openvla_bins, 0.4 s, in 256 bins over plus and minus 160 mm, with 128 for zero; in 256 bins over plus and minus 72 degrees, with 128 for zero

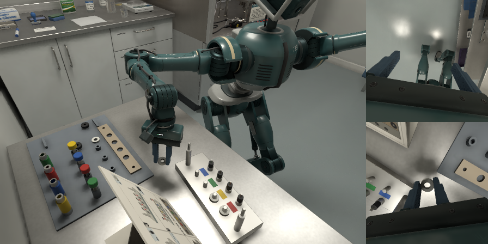R -64 114 688, -6 86 51, -98 -15 14, 26. L 633 -162 723, -3 77 63, -94 20 -28, 110. Base. Camera 606, 3 -77 -63

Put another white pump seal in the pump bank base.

198 148 101 129 119 121 1 128 128 128 128 128 128 255 128 128 128
